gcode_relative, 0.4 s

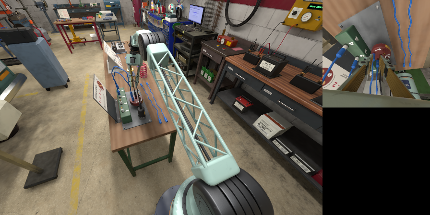R 952 91 977, -47 28 -84, -50 -86 0, 26. Camera 56 181 1585, 65 -25 -72, -36 -93 0

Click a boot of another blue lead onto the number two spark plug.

G91 G1 X-28.6 Y-75.6 Z21.6 A-0.8 B0.0 C4.2 S28.4
